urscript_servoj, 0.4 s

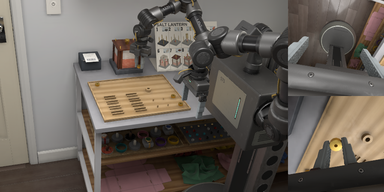R joints 3 124 -19 114 -62 25 -110, 319 -594 115, 0 0 -100, -70 72 0, 24. L joints 161 15 -122 117 -45 56 -165, 369 113 307, 0 0 -100, 0 -100 0, 110. Torso joints 570. Base. Camera 933 1040 982, -32 -79 -52, -94 33 8
servoj([0.0497, 2.1640, -0.3266, 1.9928, -1.0789, 0.4336, -1.9242]) # right
rq_move(200) # right
servoj([2.8171, 0.2532, -2.1363, 2.0409, -0.7931, 0.9819, -2.8718]) # left
rq_move(0) # left
set_torso([0.570])
set_base([0.000, 0.000, 0.0000])

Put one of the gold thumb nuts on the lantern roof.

servoj([-0.2016, 2.3165, -0.3047, 1.4734, -1.0740, 0.7824, -2.4274]) # right
rq_move(226) # right
servoj([2.8169, 0.2539, -2.1372, 2.0408, -0.7932, 0.9817, -2.8730]) # left
set_base([0.000, 0.000, -0.0001])
